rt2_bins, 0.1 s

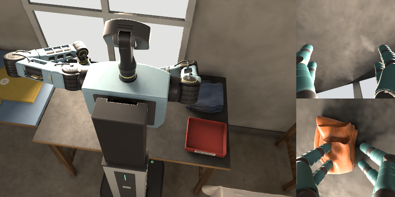R 350 5 783, 24 -11 -97, -88 39 -26, 49, tips 19 -33 131, 19 33 131, -19 32 131, -19 -33 131. L 327 304 931, 0 0 -100, 41 91 0, 112, tips 19 66 131, 19 -66 131, -19 -66 131, -19 66 131. Base. Camera -549 -138 2048, 57 6 -82, 13 -99 2

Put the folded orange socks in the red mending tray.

0 128 128 128 128 128 128 148 127 130 128 128 126 128 128 126 128 128 130 128 128 128 128 128 128 128 0 128 128 128 128 128 128 128 128 128 128 128 128 128 128 128
